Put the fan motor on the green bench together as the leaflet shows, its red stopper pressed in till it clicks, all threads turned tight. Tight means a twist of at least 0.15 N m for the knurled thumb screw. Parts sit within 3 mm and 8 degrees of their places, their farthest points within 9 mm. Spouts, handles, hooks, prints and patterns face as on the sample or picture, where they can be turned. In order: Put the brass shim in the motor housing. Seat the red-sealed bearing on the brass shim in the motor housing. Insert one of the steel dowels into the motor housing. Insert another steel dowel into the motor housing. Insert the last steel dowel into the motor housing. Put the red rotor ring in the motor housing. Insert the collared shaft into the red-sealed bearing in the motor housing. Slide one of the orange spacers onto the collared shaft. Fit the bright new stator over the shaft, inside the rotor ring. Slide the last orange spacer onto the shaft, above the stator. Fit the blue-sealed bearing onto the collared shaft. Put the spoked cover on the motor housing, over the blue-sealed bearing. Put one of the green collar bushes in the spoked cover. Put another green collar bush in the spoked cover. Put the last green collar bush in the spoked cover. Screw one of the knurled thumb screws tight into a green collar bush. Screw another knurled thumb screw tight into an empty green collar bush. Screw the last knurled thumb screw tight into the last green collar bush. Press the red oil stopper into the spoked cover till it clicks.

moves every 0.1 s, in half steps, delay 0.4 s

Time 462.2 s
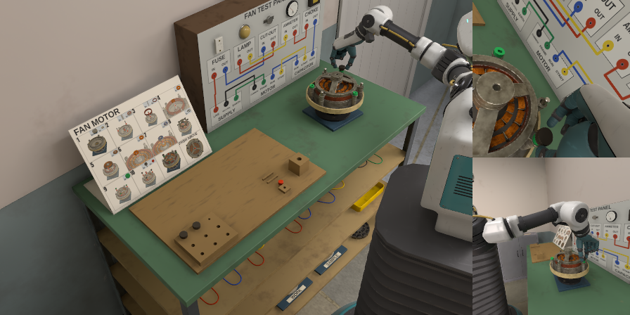C542 R588735634499600501404499529015t515525624i515568625m507543574r490540566l479539560e656696562

Rt500505500i500496500
R503496495500504500500t500505500i500496500
R502496497500528500500t500504500i500501500
R502496497500554500500t501506498i501493498
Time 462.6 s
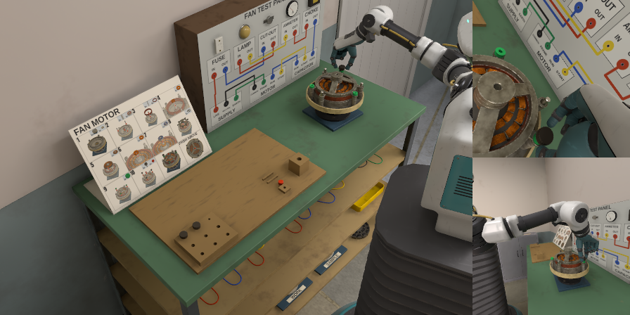C542 R589735633499600500404499529014t515526624i515567625m507543574r490540566l479539560e657696562

R503496495500566500500t502519493i503480493m500500497r500501498l500500498
R500496496500568500500t504528488i505470488r500500497
R499496494500570500500t505524491i505474490m500500497r500500497l501500497
R500496496500578500500t508526489i505471488m500500497r500500497
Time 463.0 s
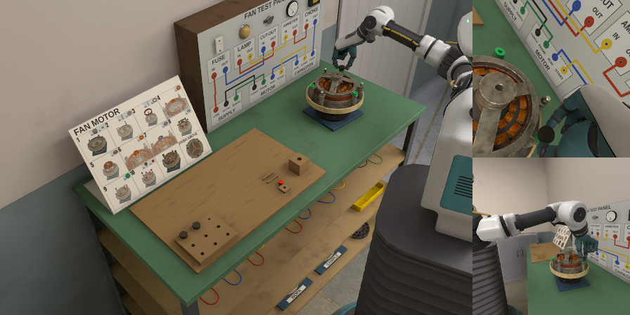C542 R589734633499600500407499536009t515530625i515566626m507543574r490540566l479539560e661693562

R500496493501584503500t510529487i501469485m500500497r500500497l501501497
R499496494499584502500t512530486i500468484m500500497r500500497
R502494497500586500500t516530486m500500497r500500497l500500498
R501494494498586499500t518531486i504470485m500500497r500501497l500500498
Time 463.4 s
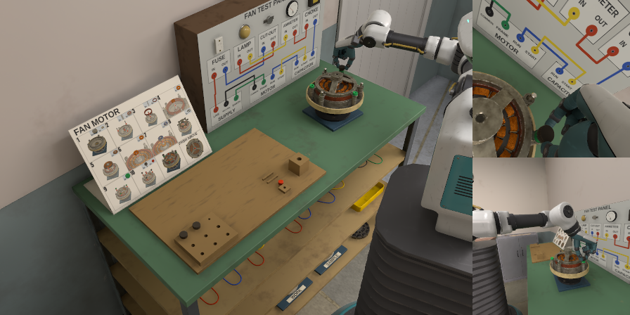C542 R590735633500600500433500574005t511533623i520563625m507543571r490540563l479539557e667689561

R501494494498582499500t520531486i504471486m500500497l500500498
R502494492499564497500t523531486m500500497r500501498l500501498
R503494495500500500500t526531485i503474487m500501498
Rt529531485r499501499l500501499
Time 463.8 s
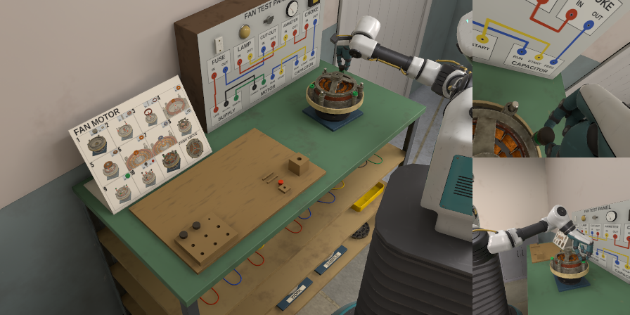C542 R589735633498600500477499597003t505535623i517562625m507543568r490540560l479540555e654709557

hold
hold
Rt527531485i502473487m500501499r500501499l500501499
hold
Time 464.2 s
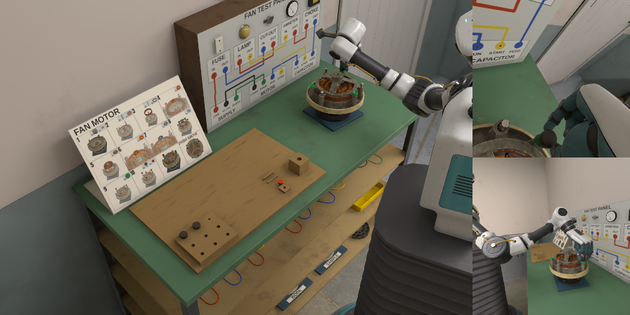C542 R589735633499600501524499597000t499536621i518558624m507544564r490541557l479540552e639717554

hold
hold
hold
hold
